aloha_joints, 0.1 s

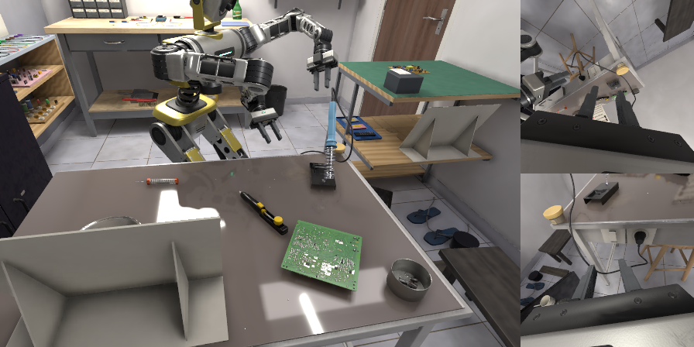R joints 90 -15 -124 113 -125 115 161, 342 -16 721, 77 -39 -51, -46 -89 -1, 40. L joints 129 68 -125 119 -61 42 118, 437 168 893, 33 -63 -71, 90 -2 44, 32. Torso joints 238. Base. Camera 799 -901 1242, -41 71 -57, 85 52 3
[2.243, 1.193, -2.177, 2.083, -1.062, 0.736, 2.058, 0.29, 1.572, -0.262, -2.165, 1.977, -2.173, 2.006, 2.808, 0.36, 0.238, 0.000, 0.000, 0.000]

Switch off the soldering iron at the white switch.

done
